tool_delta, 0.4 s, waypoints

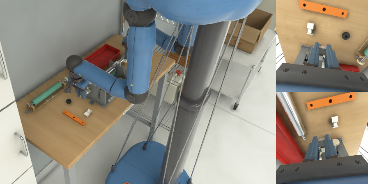R 41 1072 1435, -9 99 -14, 83 0 -55, 19. L -185 1071 1101, 9 99 13, -83 0 55, 19. Base. Camera 1992, 6 68 73, 100 -9 0

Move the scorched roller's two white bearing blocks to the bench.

R535487567501495500490 L538518568499494500490 B500500500
